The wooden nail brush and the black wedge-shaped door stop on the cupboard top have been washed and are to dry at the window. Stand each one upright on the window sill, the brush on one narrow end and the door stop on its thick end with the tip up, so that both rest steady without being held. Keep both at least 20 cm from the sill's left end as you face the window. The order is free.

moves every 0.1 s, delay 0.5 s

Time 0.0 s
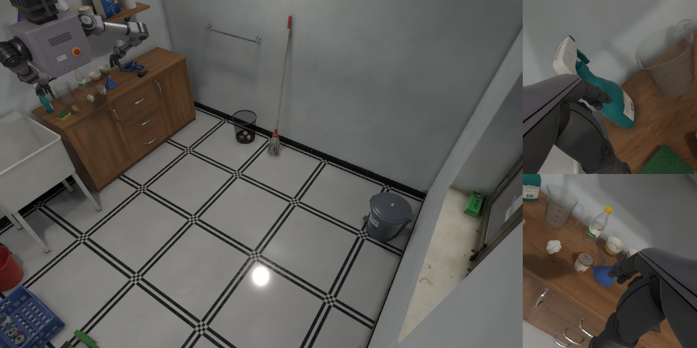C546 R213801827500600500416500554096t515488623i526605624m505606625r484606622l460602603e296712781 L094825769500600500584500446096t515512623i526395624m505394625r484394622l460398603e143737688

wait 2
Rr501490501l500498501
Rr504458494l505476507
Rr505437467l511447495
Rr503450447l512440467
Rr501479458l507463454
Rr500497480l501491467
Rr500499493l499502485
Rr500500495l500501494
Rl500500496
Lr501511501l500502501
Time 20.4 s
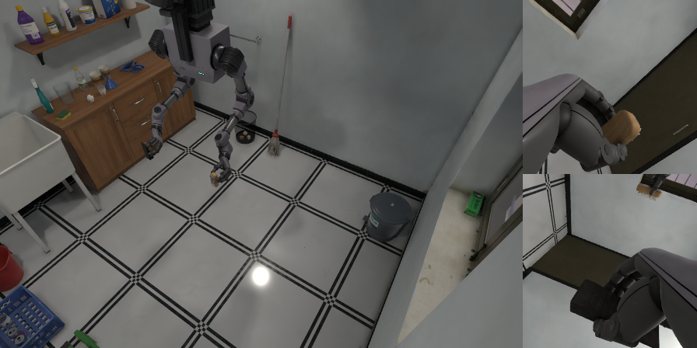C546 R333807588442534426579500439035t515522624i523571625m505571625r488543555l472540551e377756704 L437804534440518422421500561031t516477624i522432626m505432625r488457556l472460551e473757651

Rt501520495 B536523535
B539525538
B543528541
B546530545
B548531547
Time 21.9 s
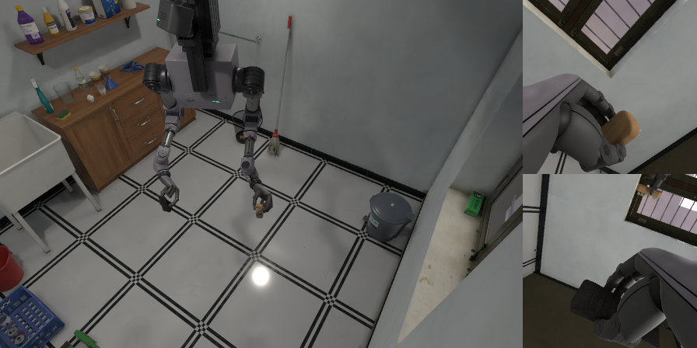C546 R382807489477534409597500476035t515522624i523571625m505572625r488543555l472540551e376756617 L499804481477518404403500524030t515477624i522432626m505432625r488457556l472460551e484757605

B566545565
B567546566
B566544564
B566544565
B566544565
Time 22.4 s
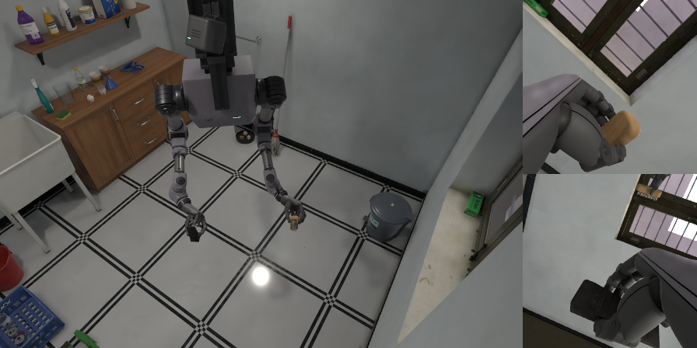C546 R429807442500534406600500500035t515522624i523571625m505572625r488543555l472540551e394756560 L545804463501518402400500499030t515477624i522432626m505432625r488457556l472460551e502757578

B566544565
B564543563
B561541559
B559539558
B559539557
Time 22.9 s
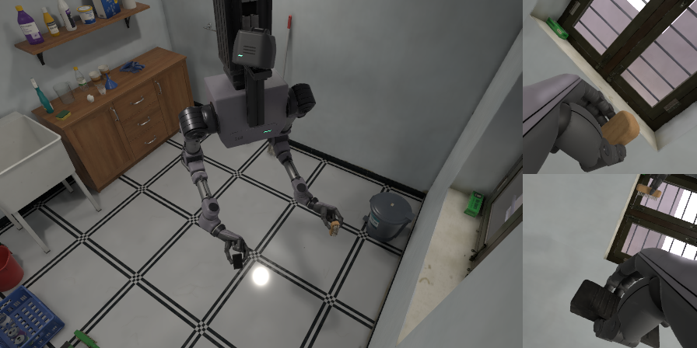C546 R477807413519534408598500521035t515522624i523571625m505572625r488543555l472540551e415756525 L586804458521518404402500479030t515477624i522432626m505432625r488457556l472460551e518757563

B558538556
B555536553
L499500501 B551534551
B549532548
B546530545
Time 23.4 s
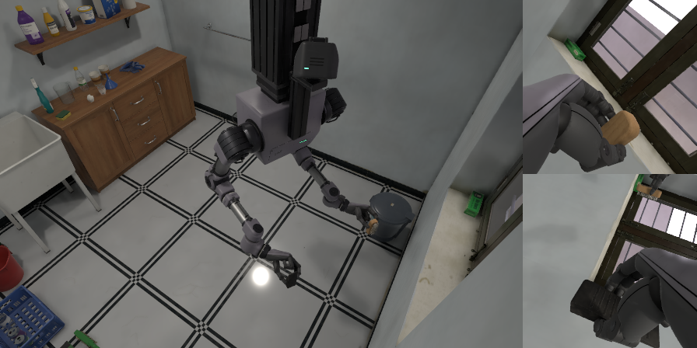C546 R532807394539534415591500541035t515522624i523571625m505572625r488543555l472540551e448756490 L629804461541518411409500458030t515477624i522432626m505432625r488457556l472460551e540757548

B543528542
B540525539
B537523535
B533520531
B528518527
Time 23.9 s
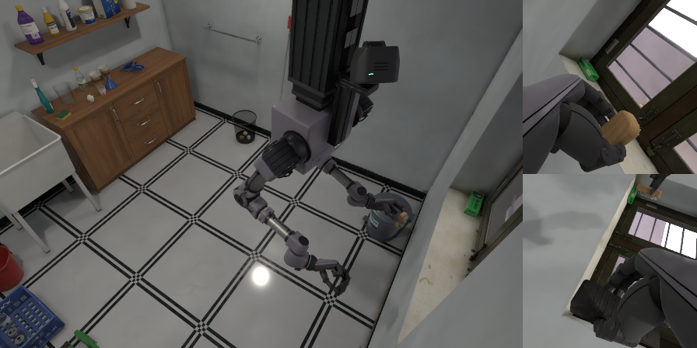C546 R586807387555534424581500559035t515522624i523571625m505572625r488543555l472540551e488756462 L667804472558518421419500441030t515477624i522432626m505432625r488457556l472460551e565757540

B525516524
B521513520
B516510516
Rt503520495 B512507512
Lt503478494 B508505508
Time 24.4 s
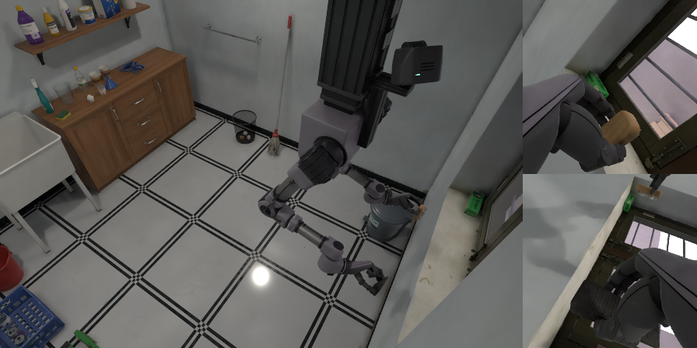C546 R616807388563534431574500567035t515522624i523571625m505572625r488543555l472540551e508756452 L687804481567518428426500432030t515477624i522432626m505432625r488457556l472460551e577757537

hold
hold
hold
hold
hold
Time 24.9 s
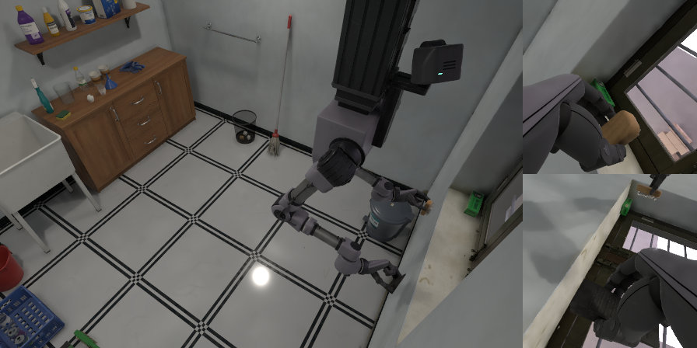C546 R633807390568534435570500572035t515522624i523571625m505571625r488543555l472540551e523756447 L698804488571518432431500428030t515477624i522432626m505432625r488457556l472460551e585757536

R508502495 L508502495
R517504491 L516504489
R525504486 L523504484
R526505486 L524505483
R528506484 L526507482501500500500
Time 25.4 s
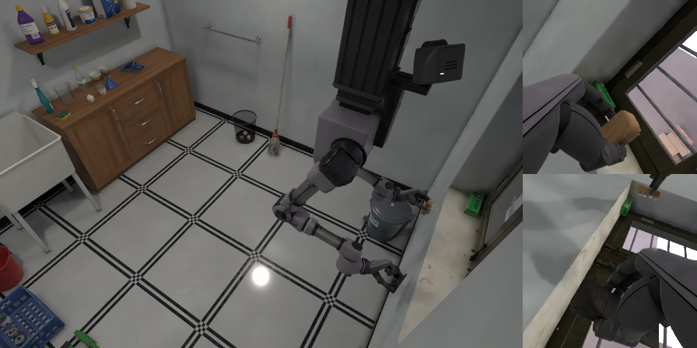C546 R633807390568534435570500572035t516522624i523571625m505571625r488543555l472540551e523756447 L698804488571518432431500428030t515477624i522432626m505432625r488457556l472460551e585757536

R531506482 L530506480
R533506481 L531507479
R532507482 L530507479
R530507484 L528507480
R527508485 L525508482500500499500
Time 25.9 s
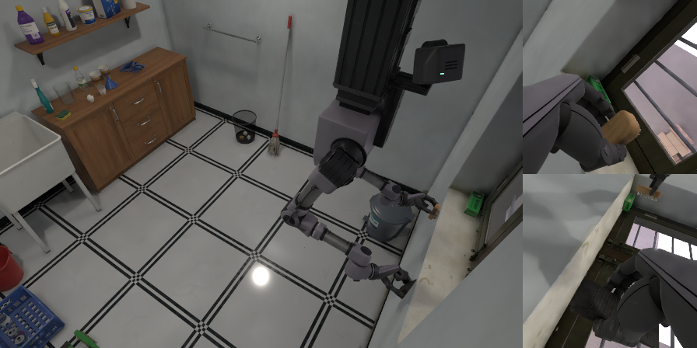C546 R642810385568534435569500572035t516522624i523571625m505571625r488543555l472540551e532760444 L707806481571518432431500428030t515477624i522432626m505432625r488457556l472460551e593760533

R522510487 L521511485
R517513490t501520495i500490498 L516514488
R511516494 L511516492
R507516496 L506516496
R503515498 L502515498
